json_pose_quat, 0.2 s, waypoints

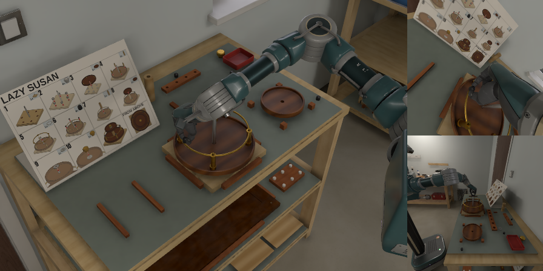R 629 -140 155, 1 0 -100, 87 -50 1, 3, tips 15 34 124, 16 59 126, 7 45 64, -9 41 58, -21 40 52. Base. Camera 302 715 1066, 22 -68 -70, -95 -30 0
{"arm": {"position": [0.629, -0.140, 0.155], "rotation": [0.004, 0.865, 0.502, 0.005], "gripper": 0.003, "thumb": [0.015, 0.034, 0.124], "index": [0.016, 0.059, 0.126], "middle": [0.007, 0.045, 0.064], "ring": [-0.009, 0.041, 0.058], "little": [-0.021, 0.040, 0.052]}, "base": [0.000, 0.000, 0.000]}

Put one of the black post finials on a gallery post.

{"arm": {"position": [0.576, -0.135, 0.153], "rotation": [0.002, 0.865, 0.502, 0.001], "gripper": 0.000, "thumb": [0.016, 0.047, 0.120], "index": [0.018, 0.046, 0.121], "ring": [-0.011, 0.042, 0.057], "little": [-0.021, 0.041, 0.052]}}
